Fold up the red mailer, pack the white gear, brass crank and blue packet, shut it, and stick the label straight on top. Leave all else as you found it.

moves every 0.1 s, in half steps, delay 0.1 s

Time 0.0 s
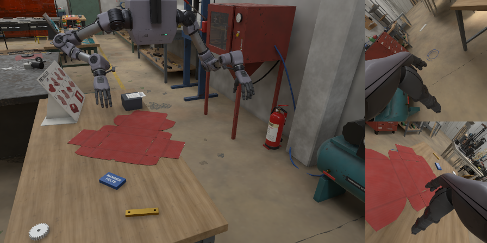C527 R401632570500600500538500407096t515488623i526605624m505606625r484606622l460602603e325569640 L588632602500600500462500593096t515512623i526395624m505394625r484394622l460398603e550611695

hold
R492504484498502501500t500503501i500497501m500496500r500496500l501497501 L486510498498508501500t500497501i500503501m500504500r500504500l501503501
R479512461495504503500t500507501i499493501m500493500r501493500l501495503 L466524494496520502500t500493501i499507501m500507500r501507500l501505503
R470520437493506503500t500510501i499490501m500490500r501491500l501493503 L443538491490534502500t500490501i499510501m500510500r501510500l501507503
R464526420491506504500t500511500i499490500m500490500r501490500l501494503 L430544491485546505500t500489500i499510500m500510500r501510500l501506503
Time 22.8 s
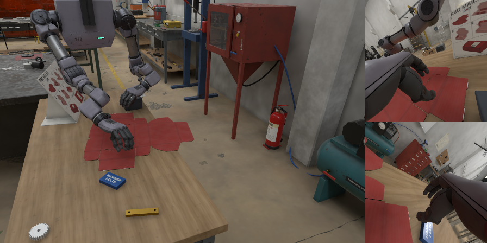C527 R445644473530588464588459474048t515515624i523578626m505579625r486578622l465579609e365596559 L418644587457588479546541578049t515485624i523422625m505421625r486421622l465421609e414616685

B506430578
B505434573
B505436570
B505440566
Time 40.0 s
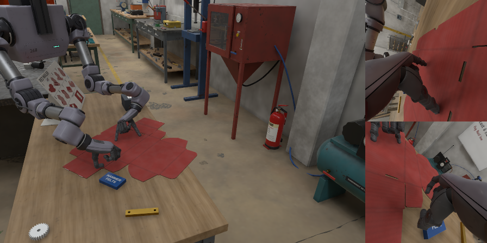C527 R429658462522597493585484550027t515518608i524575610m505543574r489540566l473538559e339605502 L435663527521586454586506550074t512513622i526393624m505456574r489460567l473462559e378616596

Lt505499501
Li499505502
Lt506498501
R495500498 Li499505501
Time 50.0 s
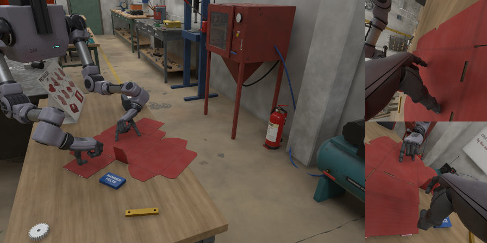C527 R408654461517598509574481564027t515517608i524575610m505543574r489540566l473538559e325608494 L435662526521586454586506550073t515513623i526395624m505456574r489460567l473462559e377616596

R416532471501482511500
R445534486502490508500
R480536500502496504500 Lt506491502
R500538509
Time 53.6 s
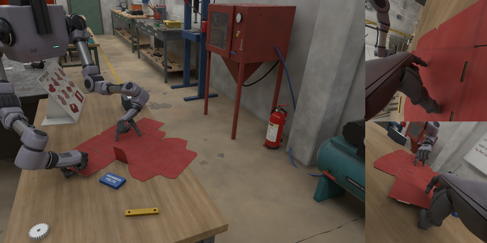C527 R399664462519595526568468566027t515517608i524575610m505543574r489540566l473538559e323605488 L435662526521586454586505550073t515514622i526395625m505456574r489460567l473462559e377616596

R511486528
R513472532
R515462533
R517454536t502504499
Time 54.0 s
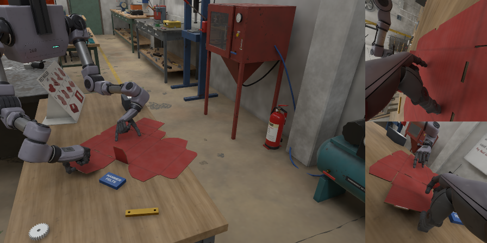C527 R400658464519595524568470567030t514514609i524575610m505543574r489540566l473538559e321608490 L434662526521586454587506550073t515514622i526397625m505456574r489460567l473462559e378615596

R518452538t503505499
R519456540t503505500
R516462539t502505500
R515462537
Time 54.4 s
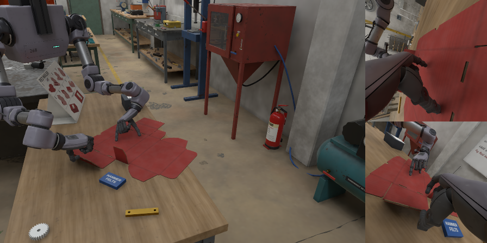C527 R404648470519595525568469567028t515517608i524575610m505543574r489540566l473538559e321610494 L434662526521586454587506550073t515514622i526396625m505456574r489460567l473462559e377616596

R513464532 Lt506495501
R502480508t501503500
R487498482
R475506461 Lt506495502
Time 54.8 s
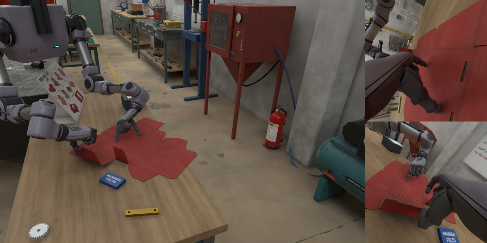C527 R405643472519595525568469566025t516519608i524575610m505543574r489540566l473538559e321611494 L435662526521586454586505550073t515513622i526395625m505456574r489460567l473462559e377616596

R467504449t501501500
R469498448
R472496456t499498500 Lt506495501
R484496475
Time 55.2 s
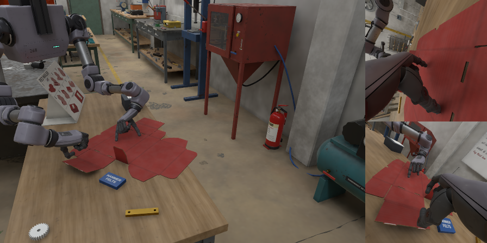C527 R399643462519595526568468566025t517520608i524575610m505543574r489540566l473538559e317607487 L434662526521586454587506550073t515514622i526396625m505456574r489460567l473462559e377616596

Rt499498500
hold
R496502502
hold
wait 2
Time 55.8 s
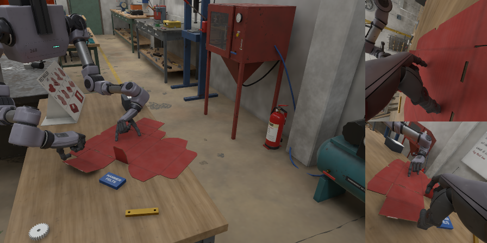C527 R398643461519595526568468566026t516518608i524575610m505543574r489540566l473538559e317607486 L434662526521586454587506550073t515514622i526396625m505456574r489460567l473462559e377616596

hold
hold
hold
hold
Lt507495502
hold
hold
Lt507495501
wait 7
R490510525500494500500
R481520553498488501500
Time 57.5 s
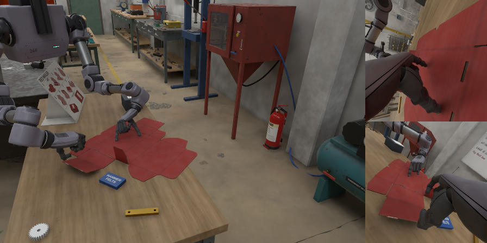C527 R398643462519595526567468567026t516518608i524575610m505543574r489540566l473538559e316608487 L435662526521586454587505550073t515513622i526396625m505456574r489460567l473462559e377616596

R470530578495484503500
R464532583493482503500
R454536586492480506500
R446540583489478505500
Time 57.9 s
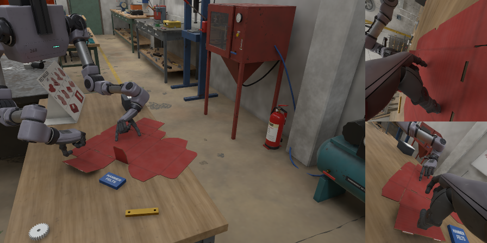C527 R391650479514596523559474577026t516518608i524575610m505543574r489540566l473538559e311616498 L435662526521586454587505550072t515513622i526396625m505456574r489460567l473462559e377616596

R438544571485480505500
R436548561483482506500
R457546540487488506500
R485542520
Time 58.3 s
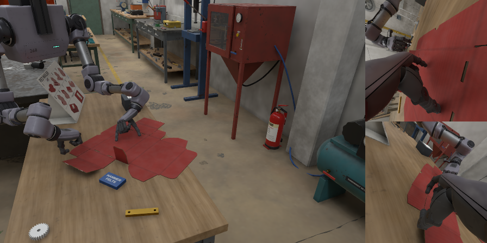C527 R380659491508599514549484585026t516518608i524575610m505543574r489540566l473538559e304623511 L434662526521586454587505550072t515513622i526396625m505456574r489460567l473462559e378615596

R502538508
R502536508
R502524510
R503508512
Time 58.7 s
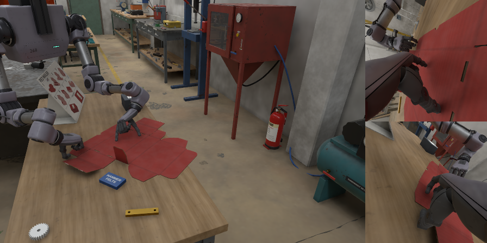C527 R380666493507599514549485586027t516518608i524575610m505543574r489540566l473538559e305624513 L435662526521586454587505550072t515513622i526396625m505456574r489460567l473462559e377616596

R507502514
R505502515
R503500512
R501498506
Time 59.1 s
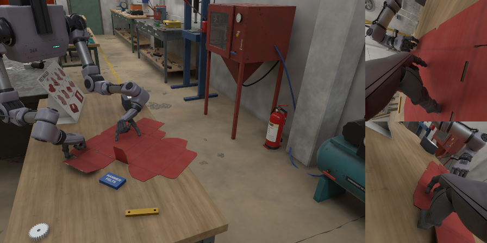C527 R382666495507599513549485586027t516517608i524575610m505543574r489540566l473538559e307624516 L435662526521586454587505550072t515513622i526396625m505456574r489460567l473462559e377616596

R500494504
R500488504
R500484504t499501500
R500484504502500499500
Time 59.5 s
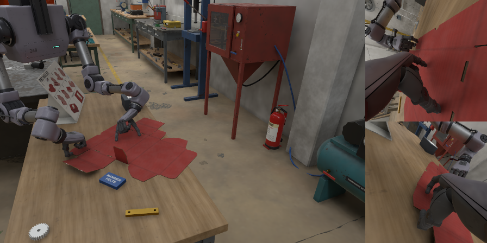C527 R382664496507599513549485586028t516516609i524575610m505543574r489540566l473538559e307624516 L435662526521586454587505550072t515513622i526396625m505456574r489460567l473462559e377616596

R501480506505500496500
R502476508506500495500t500502499
R502474510509500496500t500503499
R503474512509500496500
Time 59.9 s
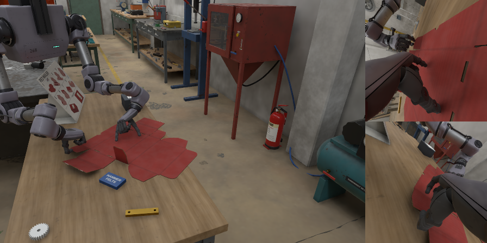C527 R383659497510598517549480585029t515515609i524575610m505543574r489540566l473538559e306624514 L435662526521586454587505550072t515513622i526396625m505456574r489460567l473462559e377616596

R504476514509500496500t500504499
R503478512509500496500
R497484499511500495500t500504499
R488492484509500496500t500504499
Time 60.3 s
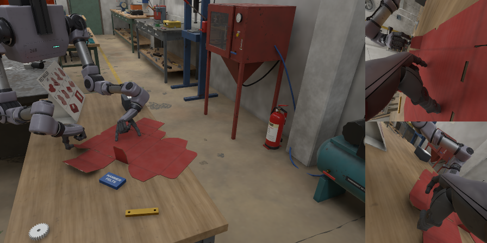C527 R384654498513596523548474584027t515518608i524575610m505543574r489540566l473538559e304624512 L435662526521586454587505550072t515513622i526396625m505456574r489460567l473462559e377616596

R484508475507500497500t500501500
R485522478507500497500t500499501 Lt506495502
R488532484505500497500t500498501
R490534489504500498500
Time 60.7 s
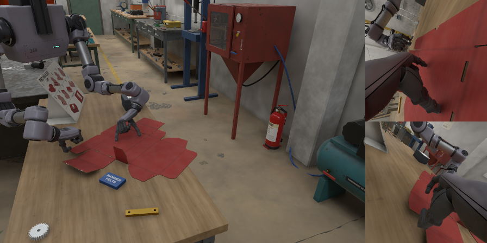C527 R381657494515595527548468582026t515518608i524575610m505543574r489540566l473538559e301622507 L434662526521586454587506550073t515514622i526397625m505456574r489460567l473462559e377616596

R493536494
R498534501
R504522514
R512508525
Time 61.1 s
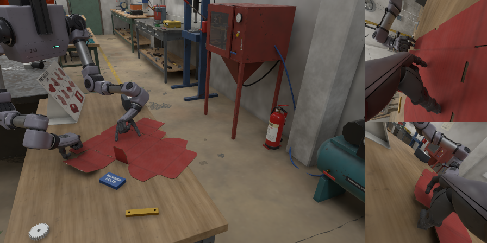C527 R381664494516595528547467582027t515517609i524575610m505543574r489540566l473538559e301622507 L434662526521586454587506550072t515513622i526396625m505456574r489460567l473462559e378615596

R514494531
R514484531502500499500
R512470530
R512458530504500498500
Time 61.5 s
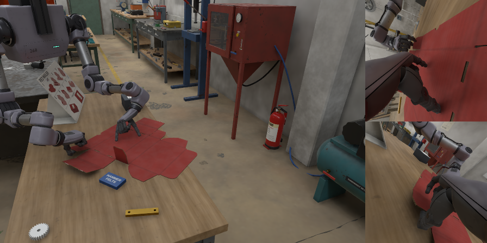C527 R384660500516594529547467582027t515517609i524575610m505543574r489540566l473538559e304624512 L434662526521586454587506550072t515513622i526396625m505456574r489460567l473462559e378615596

R515456533
R519462540504500498500
R523474544
R526486550504500498500
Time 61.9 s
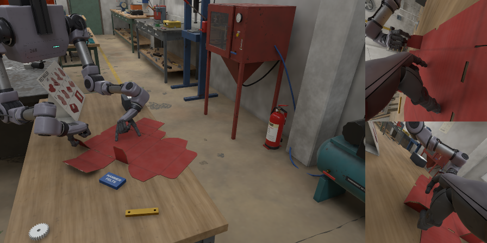C527 R389653507518594530547465581027t515517609i524575610m505543574r489540566l473538559e307624518 L434662526521586454587506550072t515513622i526397625m505456574r489460567l473462559e378615596

R526500550t500501499
R524512551504500498500
R521526545
R516536539504500498500
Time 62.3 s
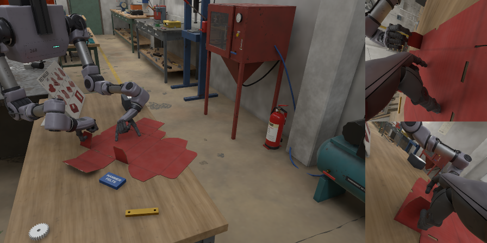C527 R394654517519593532546463580027t515517608i524575610m505543574r489540566l473538559e312625527 L434662526521586454587506550072t515513622i526397625m505456574r489460567l473462559e378615596

R511542528
R507542519t501500501
R502528510
R499508503
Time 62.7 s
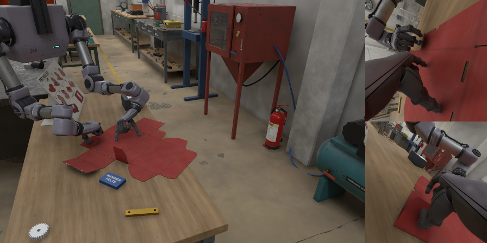C527 R397662521519592534546461580027t516518608i524575610m505543574r489540566l473538559e314625531 L434662526521586454587506550072t515513622i526396625m505456574r489460567l473462559e378615596

R496486495498500501500 Lt507496501
R490470489495500503500
R485454478493500503500
R478448468491500504500
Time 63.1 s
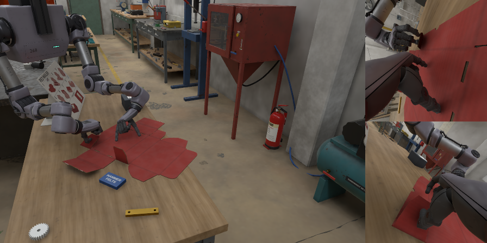C527 R395656519518593531547464581026t516518608i524575610m505543574r489540566l473538559e314625530 L434662526521586454587506550072t515513622i526396625m505456574r489460567l473462559e377615596

R476446458t499499500
R472452456
R473460457
R476468463 Lt506496501
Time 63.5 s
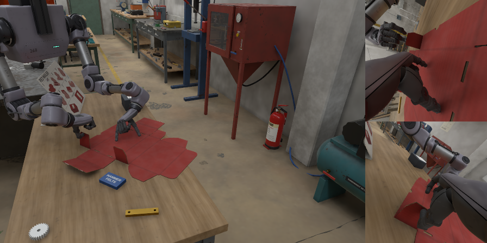C527 R390646510517595528547468582027t515517608i524575610m505543574r489540566l473538559e310624521 L434662526521586454587506550072t515513622i526396625m505456574r489460567l473462559e377616596

R486482480
hold
R498500501
hold
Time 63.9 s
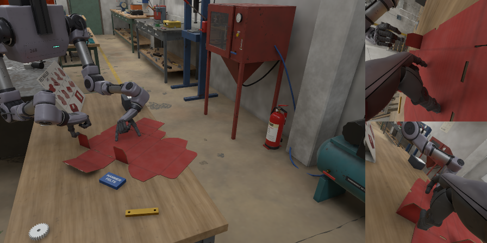C527 R389643507517594528547467582027t515517608i524575610m505543574r489540566l473538559e308624517 L434662526521586454587505550072t515513622i526396625m505456574r489460567l473462559e377616596

hold
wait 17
R504504500497498499500 L495512504t505493503
R514508498496496495500t500497502i500503502 L495496504t501489503i499510502
R522510496492494493500t500494506i500507506 L497472504t500485502i499511501
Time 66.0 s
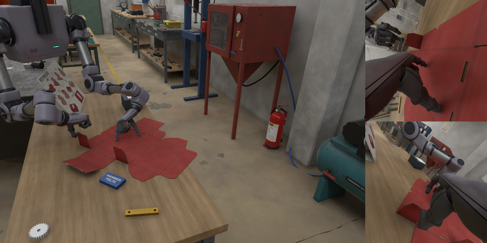C527 R389644506517595527546468583027t515517608i524576610m505543574r489540566l473538559e310624517 L434662526521586454587506550070t516512623i526398625m505456574r489460567l473462559e377616596

R524512495490492489500t500491511i501508510 L500450504t499486499i499509500
R528510494490490487500t500490513i501510513 L502446510501498502500t499491495i499507495
R530510493488490488500t500490509i501510509 L500458520503494505500t500492491i500509490
R530512497488490488500t500489504i501510504 L500480533504490509500t500492488i500509487
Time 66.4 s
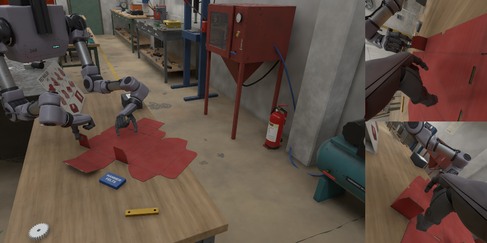C527 R395646505523595522539470587045t515505622i524588624m505543574r489540566l473538559e315623518 L434653528521587455586506551044t515494622i524414624m505456574r489460567l473462559e377616597

R530512499488490488500t500490501i501510501 L499498545509486514500t500491488i500509488
R530512497488490488500t500490500i501510500 L500512551509484515500t500493499i500505499r500500499
R529510495486490489500t500491499i501508499 L499514554508482516500t501482496i499516495m500501497r500500497l500500498
R530508497487490491500 L497514555508484516500t500499498i500501498m500501500r500500499l500500501
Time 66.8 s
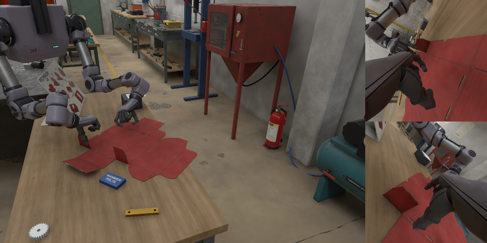C527 R401648504529594516530475592066t515492624i526603625m505543574r489540566l473538559e321621520 L434653537517591462579510560028t516483612i523424613m505456574r489460566l473462559e376619604

R529508500489488490500 L495514555509484515500t500499499i500501499m500501500l500501500
R531506501488488488500 L495514555509484515500t500507499i501493500m500500502r500500502l500500501
R529506502488488488500 L492512554509484515500r500500501
R531504505489488490500 L491510555510484517500
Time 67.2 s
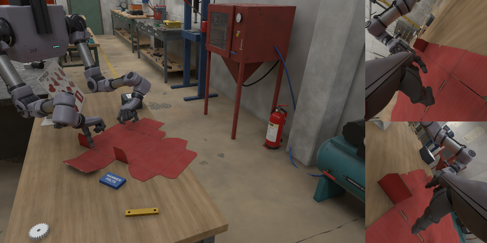C527 R408650503535593510520482596071t515488623i526605625m505543574r489540566l473538559e327619522 L433656549511595470570515570024t516481610i523426610m505457574r489460566l473463559e376622614

R531504505489488490500 L491508555510484517500t499501499
R532502507490488489500 L489508556510484517500
R529502511490490489500 L485506553511486515500
R530500512490490489500 L484504552512486516500
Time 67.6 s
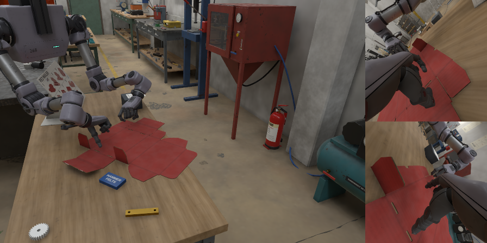C527 R415650505541591507510488599071t515488623i526605625m505543574r489540566l473538559e332616524 L431657561502598478560516579027t515482608i523425610m505457575r489460566l473462559e375624624

R530498512492490488500 L484504550512486516500
R529500511493490490500 L487502544509488514500
R523506511494490492500 L488502535507492510500
R517514508495492494500 L491502519
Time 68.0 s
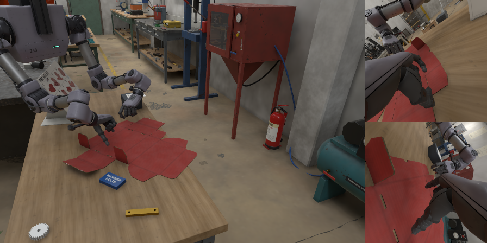C527 R421650507548588505502493600071t515488623i526605625m505543574r489540566l473538559e337614526 L427658571494599485550516585027t515482608i523425610m505457575r489460566l473462559e374624634

R511524504 L498500505
R504532500
R500538500
R498540501
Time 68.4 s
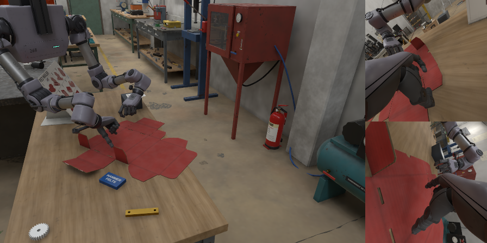C527 R423655508549587505499495600071t515488623i526605625m505543574r489540566l473538559e337614526 L427658573493599486550515586027t515482608i523425610m505457575r489460566l473462559e374624634

R498538501
R500532500 L500500500
R500524500
R500520500
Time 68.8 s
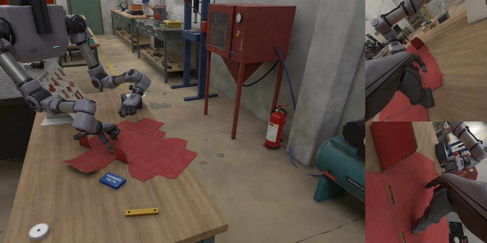C527 R423662508550587505499495600072t514488623i526605624m505543574r489540566l473538559e337614525 L426658573493599486550515585027t515482608i523425610m505457575r489460566l473462559e374624634

R498524501
Ri500498501
R497524504t504500500
Ri500495502
